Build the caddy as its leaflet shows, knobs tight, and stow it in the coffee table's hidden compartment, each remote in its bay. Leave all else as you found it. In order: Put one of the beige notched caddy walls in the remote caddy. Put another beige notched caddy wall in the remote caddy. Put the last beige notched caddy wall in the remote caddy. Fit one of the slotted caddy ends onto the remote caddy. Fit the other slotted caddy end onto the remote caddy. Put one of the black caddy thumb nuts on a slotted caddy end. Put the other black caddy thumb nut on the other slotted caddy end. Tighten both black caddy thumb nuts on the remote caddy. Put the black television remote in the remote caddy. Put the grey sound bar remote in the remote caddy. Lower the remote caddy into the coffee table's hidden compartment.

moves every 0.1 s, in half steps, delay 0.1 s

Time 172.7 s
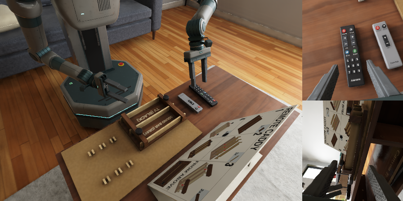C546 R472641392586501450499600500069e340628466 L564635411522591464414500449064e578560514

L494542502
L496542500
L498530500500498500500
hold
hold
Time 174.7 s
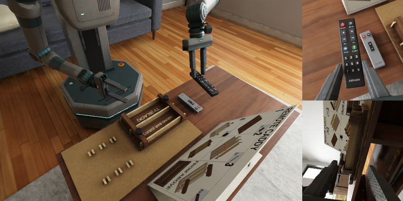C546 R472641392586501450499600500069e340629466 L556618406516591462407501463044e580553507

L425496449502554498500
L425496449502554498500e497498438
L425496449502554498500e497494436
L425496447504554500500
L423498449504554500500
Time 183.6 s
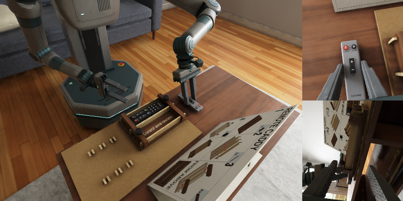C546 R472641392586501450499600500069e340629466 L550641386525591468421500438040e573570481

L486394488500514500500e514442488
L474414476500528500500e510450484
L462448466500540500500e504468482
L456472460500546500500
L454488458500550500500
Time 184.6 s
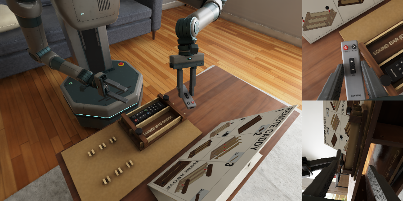C546 R472641392586501450499600500069e340628466 L538623375509592461402501479040e575559475

L452498461498552500500
L450496461500550500500e492488464
L452496461500550500500
L452496461500550500500
L452498461500552500500
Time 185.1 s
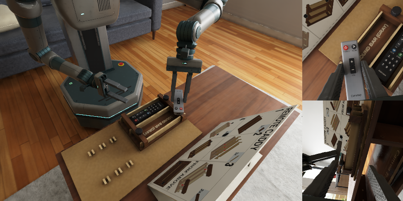C546 R472641392586501450499600500069e340629466 L528623367494591460401500517040e573557467

L452498461500552500500
L452496463500552500500
L452496463498552500500
L452496463498550500500
L454498462498550500500
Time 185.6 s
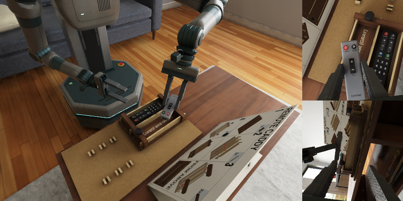C546 R472641392586501450499600500069e340629466 L519623359480591465413500550040e569557458

L454498464500550500500
L456498466500548500500
L462502472500542500500
L472506478500532500500
L482506486
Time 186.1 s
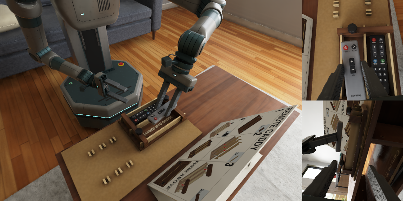C546 R472641392586501450499600500069e340629466 L511623353471591472431500573040e564557450

hold
L496500498498504500500
hold
hold
L500496502500500500500
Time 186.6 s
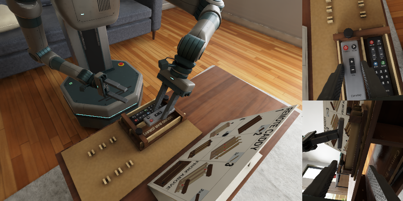C546 R472641392586501450499600500069e340629466 L509624351468591474438500579040e562558447

L500498502
L502510502
L504524504502500498500
L504540504
L502548502
L500550502
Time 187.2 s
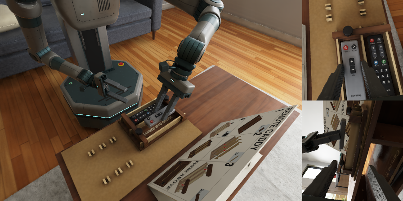C546 R472641392586501450499600500069e340629466 L509627352468592475438500579040e562560447

L500548502
L498542500
L498536502
L498524500
L500512500
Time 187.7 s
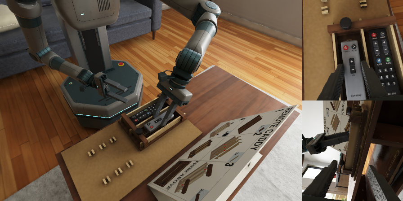C546 R472641392586501450499600500069e340629466 L509637352469592475438500579040e560565447

hold
hold
hold
hold
L490498512
L480498524
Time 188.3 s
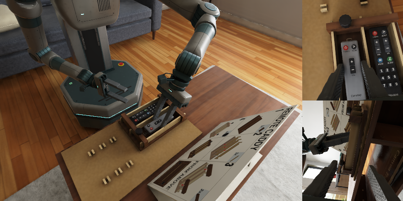C546 R472641392586501450499600500069e340629466 L509638352469592475438500579040e560566447

L472498534e512496518
L466498540
L468498540
L466498542
L466498542
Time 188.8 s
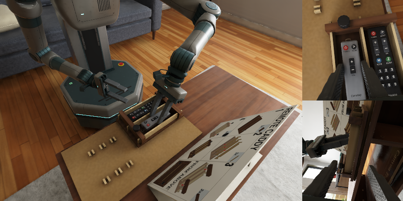C546 R472641392586501450499600500069e340629466 L505638358469592475438501578040e562565451

L466498540
L470498534
L476498526
L484498518
hold
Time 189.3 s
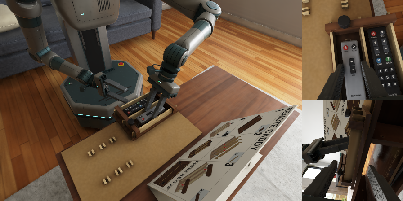C546 R472641392586501450499600500069e340629466 L500638364469592475438501578040e564566453

hold
hold
hold
L498500504500500502510
L498500504500500502503
L496492504
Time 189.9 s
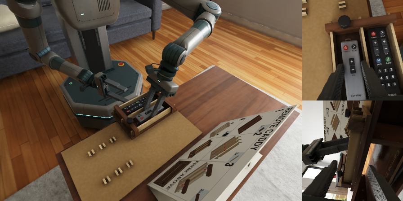C546 R472641392586501450499600500069e340629466 L499638365469592475438501578046e564566454

L498476502
L498454500
L500434500
L500422500
L500414500
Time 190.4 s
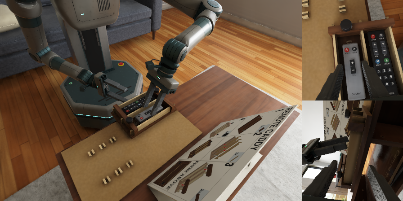C546 R472641392586500450499600500069e340629466 L499632365468591475438500578043e565562454

L498416502
L500428502
L498448502
L500470500
hold
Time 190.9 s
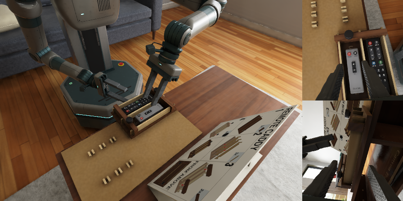C546 R472641392586501450499600500069e340629466 L499619365468591475438500578043e566556453

hold
hold
hold
R512498488
R524498474
R536498460
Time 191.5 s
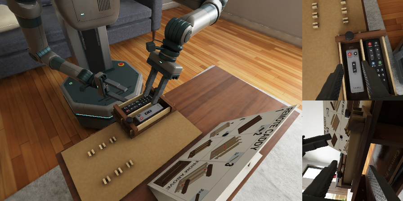C546 R472641391586501450499600500069e341630465 L499617365468591475438500578043e566555453

R540498454
R540498454
R536500456
R532498460
R528498464e538516480
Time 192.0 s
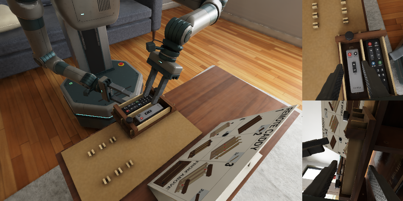C546 R479641383586500450499600500069e348634460 L499617365468591475438500578043e566555453

R520498476e530512490
Re520506496
R504498496
R500498500500500500463
hold
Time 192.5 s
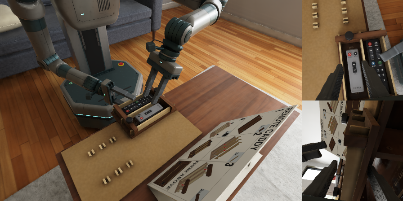C546 R483641379586500450499600500069e352636457 L499617365468591475438500578043e566555453

hold
hold
hold
hold
hold
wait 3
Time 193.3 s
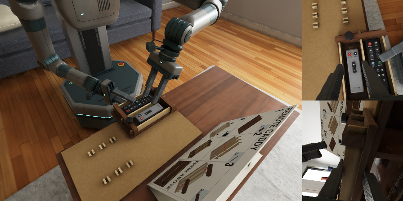C546 R483641379586500450500600500038e352636457 L499617365468591475438500578043e566555453

hold
hold
hold
hold
R500498500500500500504
hold
R500498500500500500490
hold
hold
hold
R500498500500500502504
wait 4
R500498500498500500490
hold
hold
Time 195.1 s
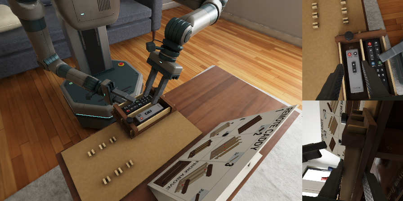C546 R483641379586500450500600500038e352636456 L499617365468591475438500578043e566555453

R500498500500500502500
hold
R500498500500500502504
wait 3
R500498500500500500490
hold
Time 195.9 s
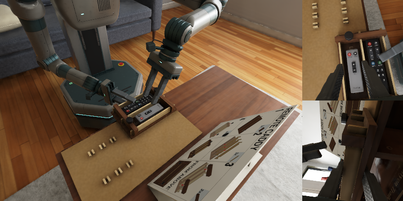C546 R483641379586500450500600500038e352636457 L499617365468591475438500578043e566555453

hold
hold
R500498500500500502504
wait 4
R500498500498500500490
hold
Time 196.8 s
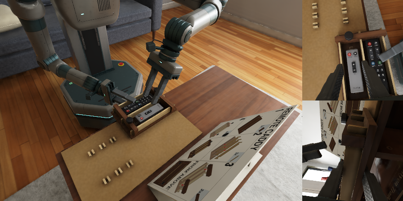C546 R483641379587500450500600500038e352636456 L499617365468591475438500578043e566555453

hold
R500498500500500502500
R500498500500500502504
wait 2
R500496500
R500488500498500500500
